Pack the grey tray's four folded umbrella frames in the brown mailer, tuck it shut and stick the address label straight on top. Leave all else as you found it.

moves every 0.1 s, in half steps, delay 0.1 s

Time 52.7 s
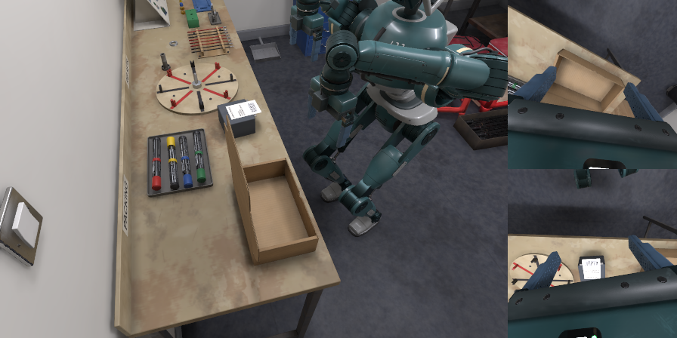C551 R537644494500600500548500412110e521602566 L542641398499600500549500413110e616600392

hold
R500496500 L500496500
R500486500e500486500 L500486500e500486500
R500474500e500472500 L500472500e500472500
R500462500e500462500 L500460500e500460500
R500452500e501458498 L500454500e499458502
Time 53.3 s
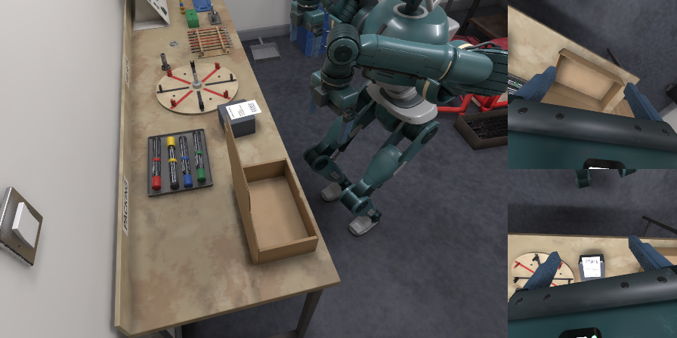C551 R537638494500600500548499412110e521597566 L542634398499600500549500413110e616594392

R500448500e501456498 L500450500e499456502
R500454500e500456500 L500454500e500456500
R500456500e500456500 L500456500e500456500
R500458500e500458500 L500458500e500458500
R500458500e500458500 L500458500e500458500
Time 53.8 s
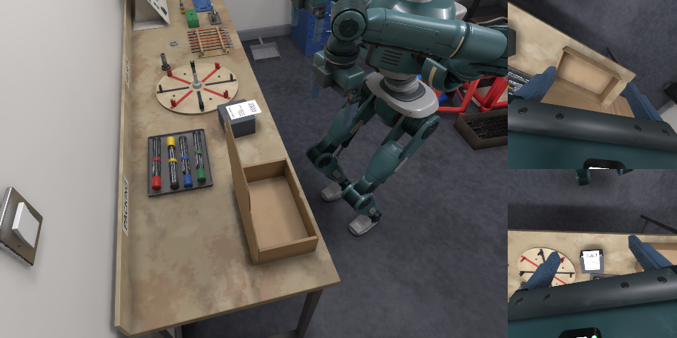C551 R537626494500600500548499412110e522585566 L542623398499600500549500413110e616583392

R500460500e500458500 L500458500e500458500
R500460500e500458500 L500460500e500458500
R500458500e500458500 L500458500e500458500
R500458500e500458500 L500458500e500458500
R500458500e500458500 L500458500e500458500
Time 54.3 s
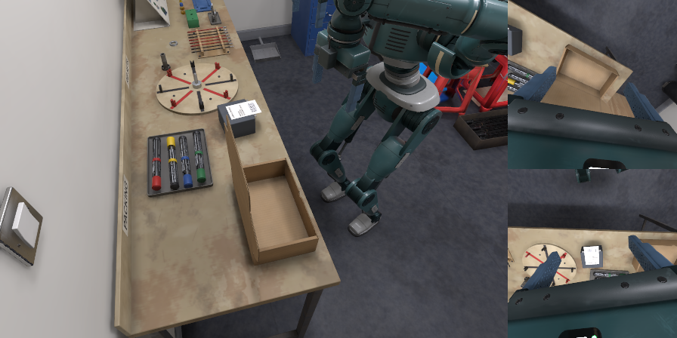C551 R537615494500600500548499412110e522574566 L542611398499600500549500413110e616571392

R500460500e500458500 L500460500e500460500
R500464500e499460502 L500464500e501460498
R500474500e498464503 L500474500e501462496
R500486500 L500486500
hold
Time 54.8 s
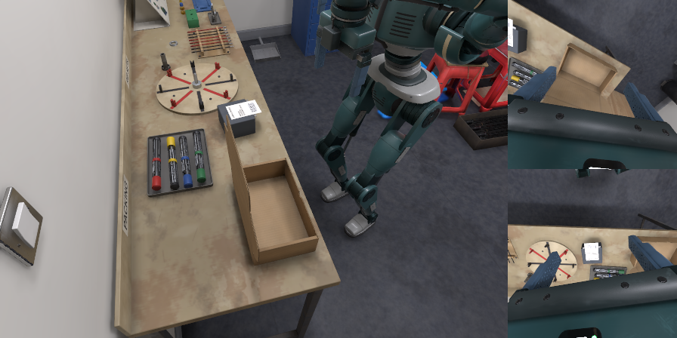C551 R537607494500600500548500412110e521565566 L542603398499600500549500413110e616562392

hold
hold
hold
R497502500499502502492 L498500499502500501495
R479516504496508505500 L492514494508494499500
R458532507491516511485 L484530488517488498490
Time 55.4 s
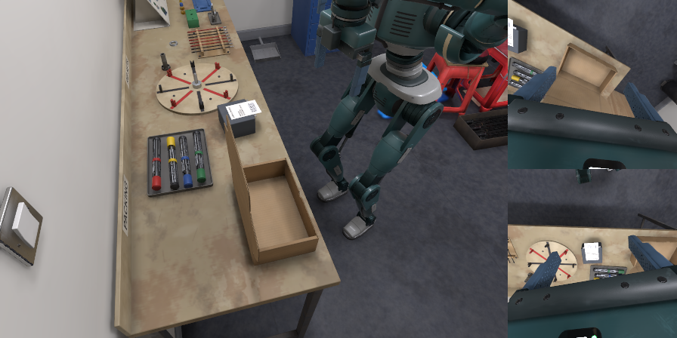C551 R535608494499600498546499411102e521566567 L542604398499600502551502414105e616563391

R438550510488522516500 L475546483524484499500
R424558511486528517486 L471554479530480501492
R420562513486532517500 L469556478533478501500
R422562512485532516488e499532540 L468554477531480499493
R423562513486532514500 L468556477531480499500
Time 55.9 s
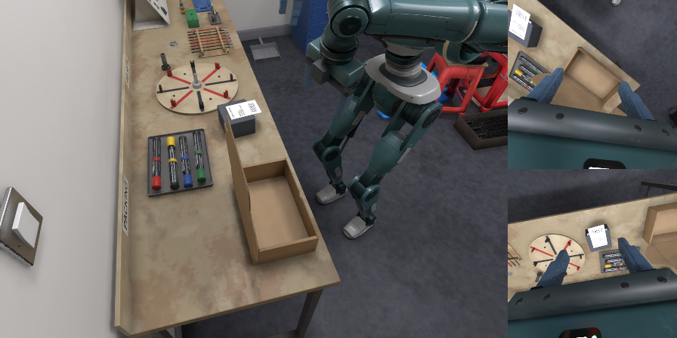C551 R516623497482598489522493403070e520575578 L534618392497596529565524427083e609575387

R423558513487534513491 L469556478531480499492
R423560513487536510500 L470554476531478499500
R426558512487536507493 L470552476531478499493
R428556514488538506500 L475552480531478499500
R429554512488538503495 L480550484531478497494
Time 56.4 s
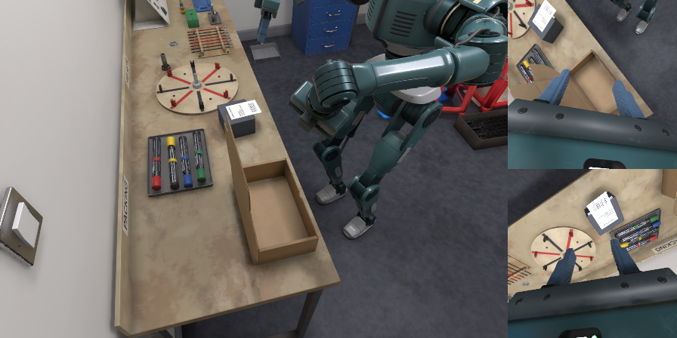C551 R496639501470594486490482402054e518584583 L526633386490583554577541452068e600590387

R434552509488536498500 L486546486531478497500
R437550508490536497497 L492546488529478495493
R440548508489538494500 L498544490529476495500
R441546507488538493500e492514488 L505542494529476493495
R447542506490534490500 L515538497527476491500
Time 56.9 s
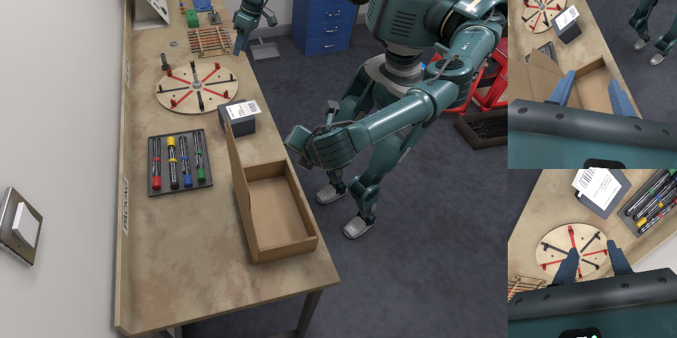C551 R481652503469594487459474412046e516590582 L524644383480567571586547479050e597604388

R451540504492534488500 L522536502527476491495
R453540504490534487500 L532534505527476488500e563518466
R455536502490534484497 L540530511527476488496
R456534503488534483497 L550526517526476487500
R459532500488532483500 L562524522525476484497
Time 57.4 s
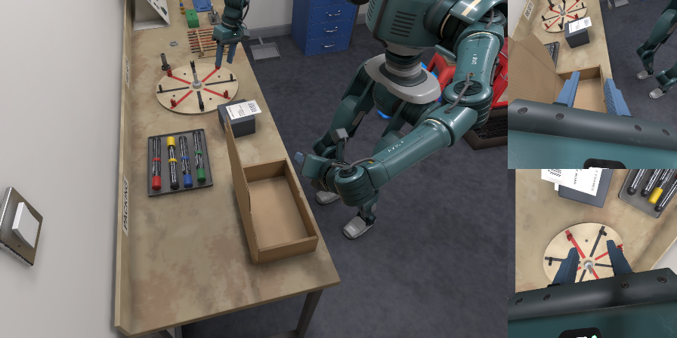C551 R466664505479597487428475435043e513595576 L534654385468549581591538513040e614610378

R458534502489532481500 L574520529523476480500
R456534501489532481500 L583516533522478479500
R459534500490532484500 L591512540521480481500e615488487
R460532502490532484500 L596508543519480479500
R466526501491528485500 L597502545517482478500
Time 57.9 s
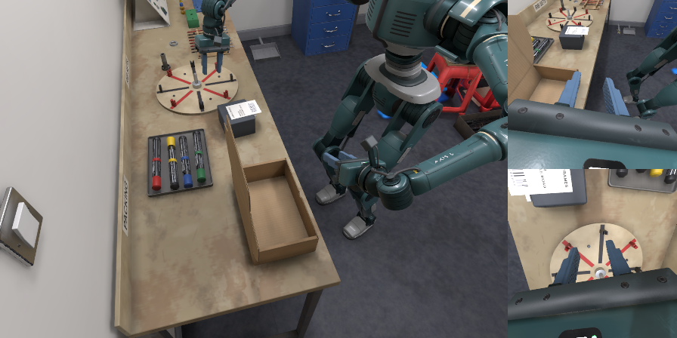C551 R456672505489598483410483459043e510602568 L554658394459540582591519536037e645609373

R474520500493520489500 L594502542515486478497
R486512499497510495500 L578500537511490483500
L559498529507494488500
L533498516
hold
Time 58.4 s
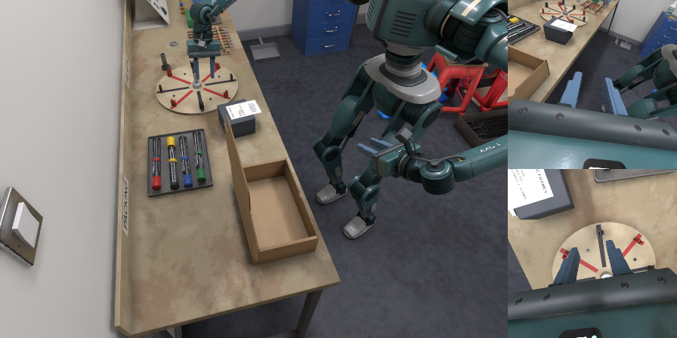C551 R451676505494598480405488471043e509605565 L575658403456538581588500548034e665608377

R499500502
hold
hold
hold
B501501500
B506504499
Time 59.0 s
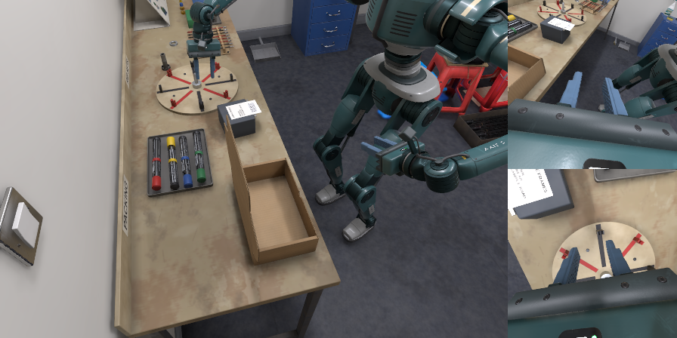C551 R451676505494598480405488471043e509605565 L575658403456538581588500547034e665608377

B512510498
B519515497
B525520496
B530523495
B535527495
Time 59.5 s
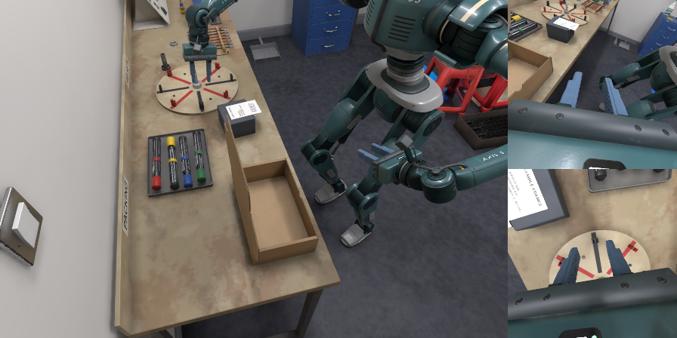C551 R446676495493598480405488472043e505605554 L568658391457538582589500546034e658608364

B539531494
B542533493
B545535493
B546536493
B547538492
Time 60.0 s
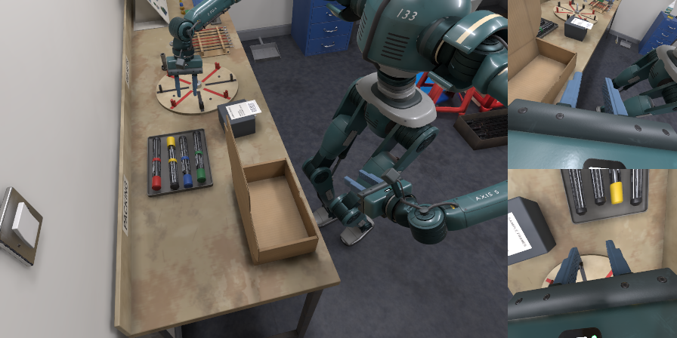C551 R434676473493598480404488475043e494605530 L554658366459538583590500544034e643608336

B547537492
B547536493
B545535493
B542533493
B538530494
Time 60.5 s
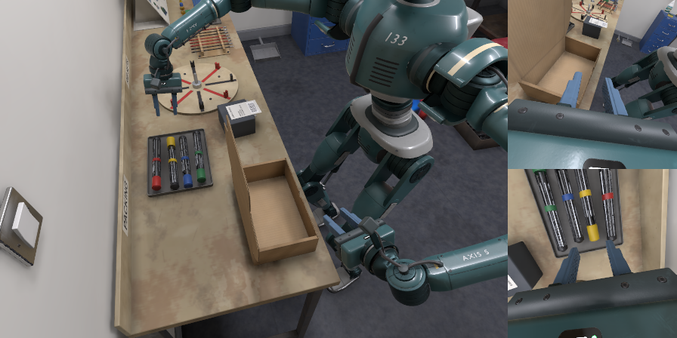C551 R422676451493598480403488477043e483605505 L539658341461538584591500542034e626608307

B534526495
B528522496
B523519496
B517514497
B511509498
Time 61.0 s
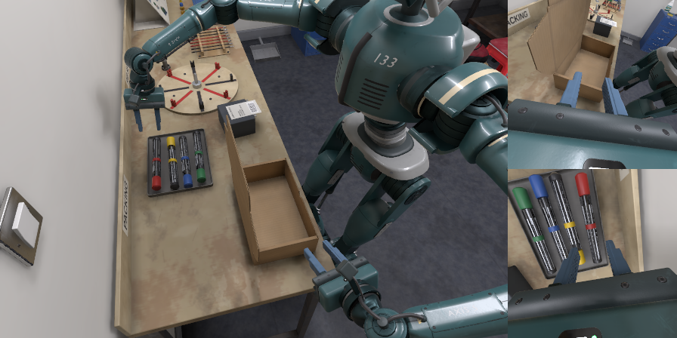C551 R414676436492598480403488479043e476605490 L528658324463538585592500540034e616608290

hold
hold
hold
hold
hold
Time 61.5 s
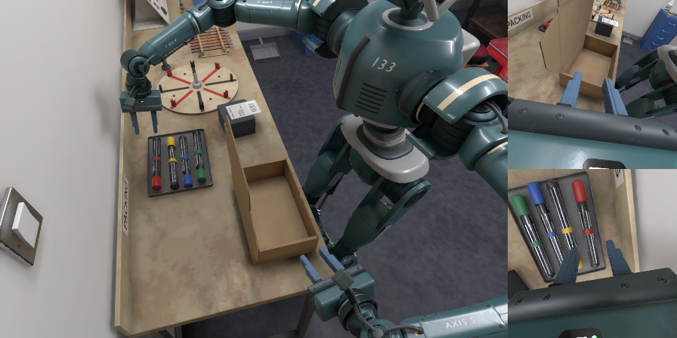C551 R413676435492598480403488479043e475605489 L527658322463538585592500540034e615608289

hold
hold
R501524498500500500491
R504548498500502500500
R505568497
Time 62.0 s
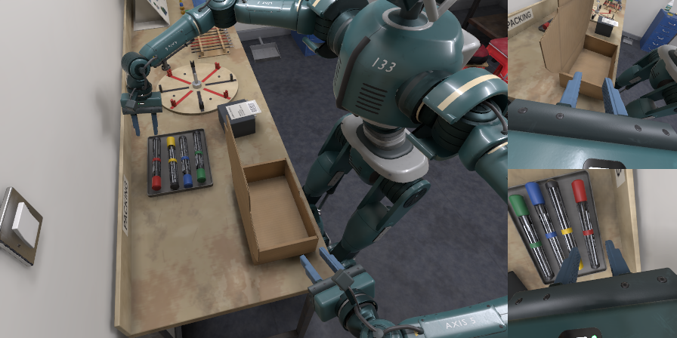C551 R413682434492598480403488480034e475607488 L527658322463538585592500540034e615608289

R507574495500502500500
R507576495500502500500
R505574494
R501564493
R499554492
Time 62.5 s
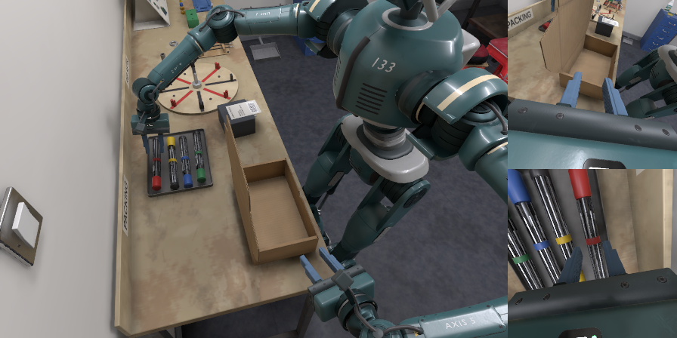C551 R414701432492598481403488481034e475617483 L527658322463538585592500540034e615608289

R498544490500502500500
R498536493
R498520496
hold
hold
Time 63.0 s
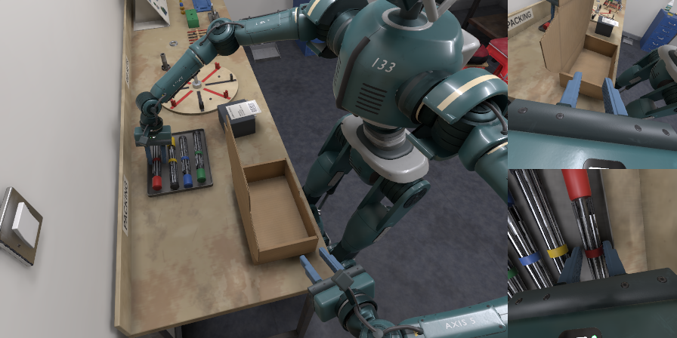C551 R414708431492598481402488481034e475622479 L527658322463538585592500540034e615608289

R499500502
R499500502
hold
R500504497
R498508499
R500512497
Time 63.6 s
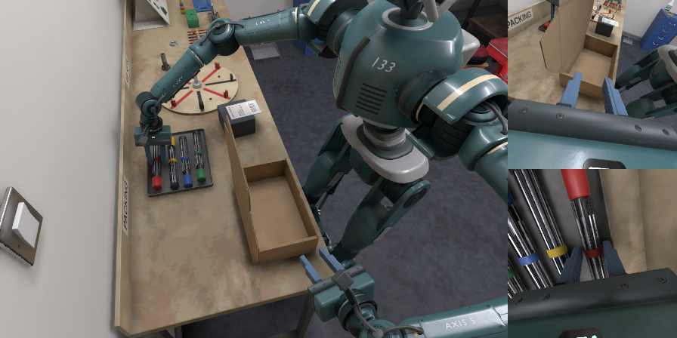C551 R414708431492598481402488481034e475623478 L527658322463538585592500540034e615608289

R500512497
R500512497
R500500500
hold
hold
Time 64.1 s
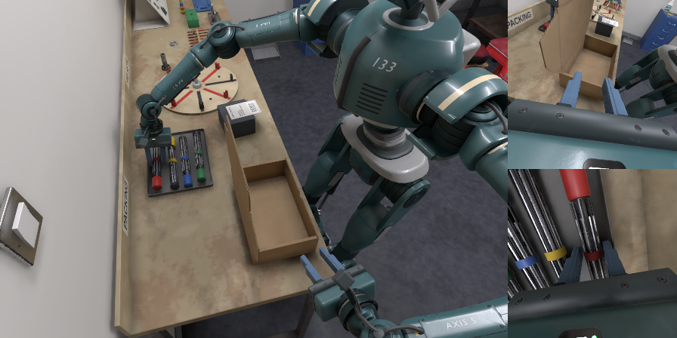C551 R414709431492598481402488481034e475623477 L527658322463538585592500540034e615608289

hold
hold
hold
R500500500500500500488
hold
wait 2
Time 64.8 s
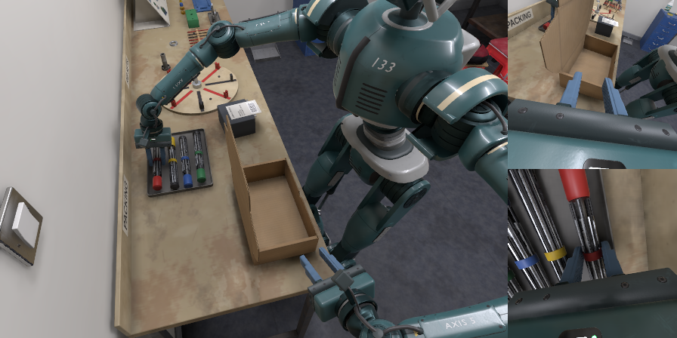C551 R414709431492598481402488481029e475623477 L527658322463538585592500540034e615608289

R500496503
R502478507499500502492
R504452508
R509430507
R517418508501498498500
